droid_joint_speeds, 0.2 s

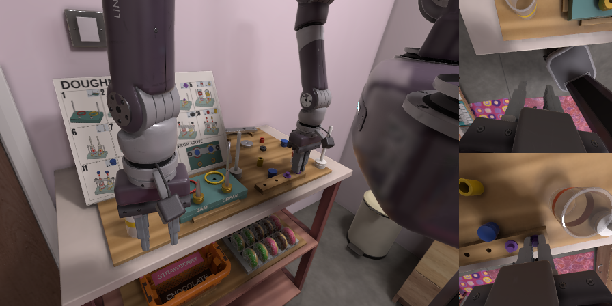R joints 29 71 17 115 0 -24 -1, 266 -302 45, 0 0 -100, -47 -88 0, 12. L joints 0 33 53 89 -1 5 -40, 367 189 126, 0 0 -100, -65 -76 0, 33. Torso joints 885. Base. Camera 148 371 438, 42 -76 -49, -85 -52 7

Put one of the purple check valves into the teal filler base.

[-0.01, -0.10, 0.02, 0.10, 0.01, -0.06, 0.00, 0.91, 0.00, 0.00, 0.00, 0.00, 0.00, 0.00, 0.00, 0.65, 0.000, 0.000, 0.000, 0.00]
